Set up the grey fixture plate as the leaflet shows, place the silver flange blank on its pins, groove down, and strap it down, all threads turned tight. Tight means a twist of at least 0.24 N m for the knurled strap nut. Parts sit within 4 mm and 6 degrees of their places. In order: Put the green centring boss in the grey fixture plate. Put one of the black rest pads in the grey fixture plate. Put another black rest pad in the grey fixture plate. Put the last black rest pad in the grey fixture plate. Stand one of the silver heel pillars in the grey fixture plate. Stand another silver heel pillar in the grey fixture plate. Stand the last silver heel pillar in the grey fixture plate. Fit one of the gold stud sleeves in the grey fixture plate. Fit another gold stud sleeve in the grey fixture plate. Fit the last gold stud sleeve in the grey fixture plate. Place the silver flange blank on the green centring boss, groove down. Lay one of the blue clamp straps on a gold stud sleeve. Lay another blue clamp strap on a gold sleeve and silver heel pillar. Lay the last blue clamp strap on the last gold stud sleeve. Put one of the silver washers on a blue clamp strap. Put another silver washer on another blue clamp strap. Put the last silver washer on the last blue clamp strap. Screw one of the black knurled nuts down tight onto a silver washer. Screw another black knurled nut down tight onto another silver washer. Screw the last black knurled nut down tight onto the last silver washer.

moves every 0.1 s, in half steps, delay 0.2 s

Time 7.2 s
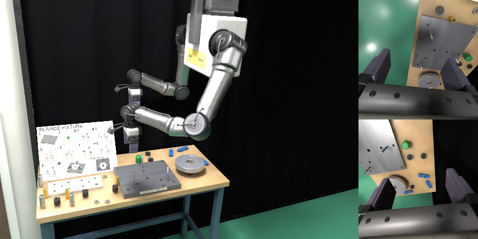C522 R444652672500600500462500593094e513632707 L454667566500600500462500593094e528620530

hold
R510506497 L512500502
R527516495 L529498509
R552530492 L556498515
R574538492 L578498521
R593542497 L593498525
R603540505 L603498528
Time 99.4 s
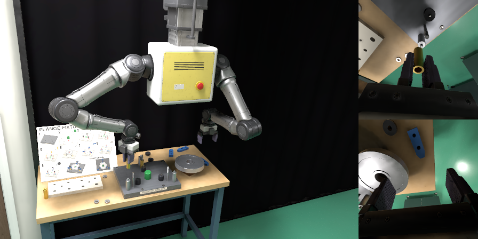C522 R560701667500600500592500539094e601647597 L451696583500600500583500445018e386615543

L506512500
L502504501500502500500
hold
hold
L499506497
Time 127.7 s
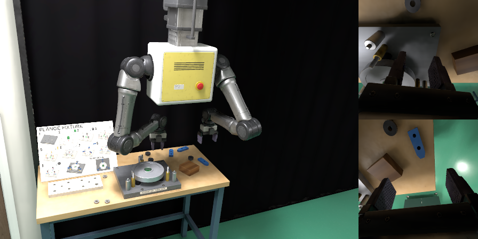C522 R560701667500600500592500539094e601647597 L484710651500600500598500519043e441670582

L548522604500512500500
L547530601500512500500
L544540598501512498500
L540550590501512498500
L533564570503508499500
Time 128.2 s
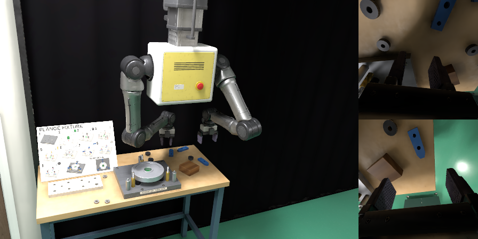C522 R560701667500600500592500539094e601647597 L497716679500600499600501508043e454671610

L524570550503506499500e518480565
L510562523e499484549
L499546508e494492528
L498524499
L501508496
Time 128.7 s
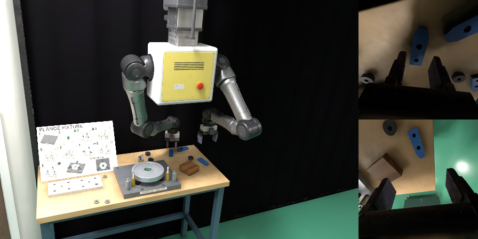C522 R560701667500600500592500539094e601647597 L505731696500600500600500500043e461666630

L500500500500500500500
hold
L500500500
Le491498507
Le482496514
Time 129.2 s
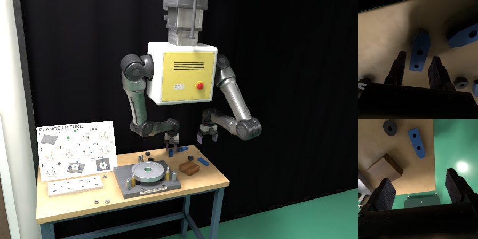C522 R560701667500600500592500539094e601647597 L505734696500600500600500500043e460666631

Le476496519
L500512500e481494523
L501528503e498492523
L503534503e509492516
L502528501e508494514
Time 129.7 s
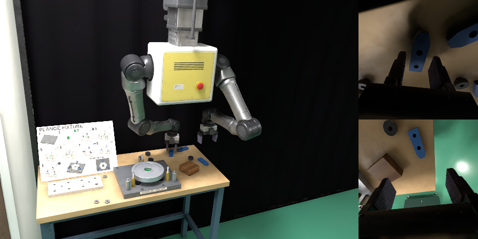C522 R559701667500600500592500539094e601647597 L505735696500600500600500500043e456665635

L501518498e501496509
hold
hold
L499500502500500500460
L497500501500500500460
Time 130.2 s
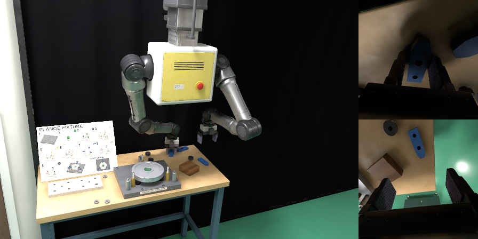C522 R559701667500600500592500539094e601647597 L505742696500600500600500500043e458663638

L500500500500500500460
hold
hold
L500498500500500500464
hold
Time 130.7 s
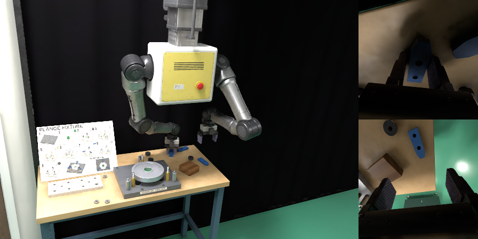C522 R560701667500600500592500539094e601647597 L505742696500600500600500500035e458663638

hold
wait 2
L499494502
L500480500
L500462500500498500500
L500436489500494500500
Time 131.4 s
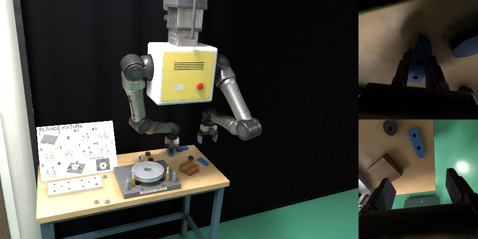C522 R560701667500600500592500539094e601647597 L505741696500600500600500500029e457663638

L499412474500490500500
L498404450500482500500
L499408431500472500500
L497422411499464502500
L498436399497458501500e489520412
